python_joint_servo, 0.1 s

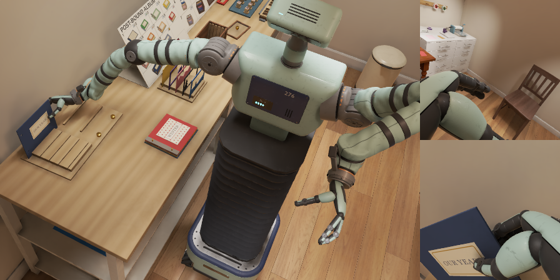R joints 6 77 -79 45 94 57 93, 274 -792 102, 96 5 -26, 3 -100 -6, 7, tips 13 29 104, 20 49 105, 5 49 105. L joints -20 145 32 126 -144 48 -8, 498 205 498, 68 -58 -44, -61 -78 9, 81, tips 13 10 103, 18 -89 104, 3 -89 105. Torso joints 341. Base. Camera 1059 99 1322, -62 -18 -76, -41 90 11
right.servo_j([0.099, 1.343, -1.370, 0.790, 1.636, 0.997, 1.615])
right.gripper.move(0.007)
right.move_thumb(0.013, 0.029, 0.104)
right.move_index(0.020, 0.049, 0.105)
right.move_middle(0.005, 0.049, 0.105)
left.servo_j([-0.348, 2.530, 0.562, 2.202, -2.521, 0.831, -0.133])
left.gripper.move(0.081)
left.move_thumb(0.013, 0.010, 0.103)
left.move_index(0.018, -0.089, 0.104)
left.move_middle(0.003, -0.089, 0.105)
torso.move(0.341)
base.move(0.000, 0.000, 0.000)

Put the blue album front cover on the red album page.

right.servo_j([0.099, 1.345, -1.370, 0.792, 1.636, 0.997, 1.615])
right.gripper.move(0.000)
right.move_thumb(0.013, 0.033, 0.104)
right.move_index(0.020, 0.044, 0.105)
right.move_middle(0.005, 0.044, 0.105)
